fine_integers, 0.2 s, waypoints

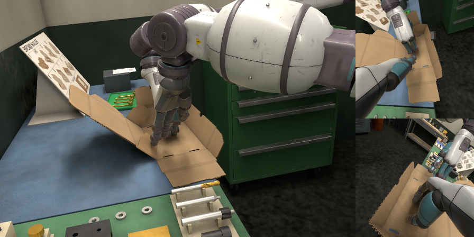R 877 33 877, 3 -15 -99, -20 97 -15, 38, tips 21 29 154, 30 88 154, 6 88 155. L 831 254 922, -22 31 -92, -53 76 38, 34, tips 73 -128 92, 38 -178 119, 7 -186 130. Base. Camera 848 883 1243, 0 -93 -38, -100 3 -9
87723,3271,87685,-3122,31020,-2384,3833,2128,2904,15361,2966,8798,15387,613,8756,15460,83100,25437,92239,8926,-28316,-5570,3367,7256,-12801,9157,3802,-17767,11909,698,-18649,13003,0,0,0

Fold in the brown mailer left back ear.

87660,3263,86303,-3149,30972,-2729,4730,2140,2891,15364,3071,10473,15555,513,8849,15458,82395,28015,92208,8912,-28313,-5535,3483,7230,-12783,9215,3779,-17769,11905,695,-19195,12157,-5,14,2
